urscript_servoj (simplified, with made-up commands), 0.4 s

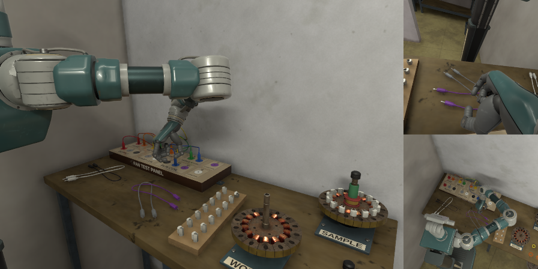R joints 89 50 -106 99 116 -94 -93, 397 -210 117, -10 -32 -94, -83 56 -10, 12, tips 18 28 107, 17 66 108, 6 43 74, -10 40 66, -21 39 59. Torso joints 759. Base. Camera -244 -690 439, 84 47 -28, 48 -88 -3
servoj([1.5476, 0.8693, -1.8423, 1.7227, 2.0250, -1.6452, -1.6172])
rq_move(223)
set_thumb([0.018, 0.028, 0.107])
set_index([0.017, 0.066, 0.108])
set_middle([0.006, 0.043, 0.074])
set_ring([-0.010, 0.040, 0.066])
set_little([-0.021, 0.039, 0.059])
set_torso([0.759])
set_base([0.000, 0.000, 0.0000])

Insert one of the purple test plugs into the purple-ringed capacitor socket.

servoj([1.4115, 0.7355, -1.9228, 1.5759, 1.9492, -1.7053, -1.7117])
set_index([0.017, 0.067, 0.108])
set_ring([-0.010, 0.041, 0.066])
set_base([0.000, 0.000, 0.0004])
